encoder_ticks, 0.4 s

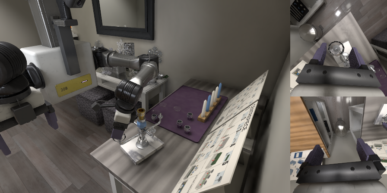R joints 110 57 -87 98 -76 108 -136, 500 -340 332, 0 0 -100, 0 100 0, 94. L joints 92 7 -89 77 -70 85 -70, 510 -84 176, -26 -21 -94, -64 76 0, 64. Torso joints 356. Base. Camera 905 -400 593, -55 68 -48, 79 62 -2
3302,2692,1061,3158,1187,3280,497,94,3100,2128,1031,2928,1256,3014,1251,64,356,0,0,2048

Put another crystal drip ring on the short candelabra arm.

3302,2692,1061,3159,1187,3280,497,94,3158,2227,1076,2996,1306,3082,1261,70,356,0,0,2048
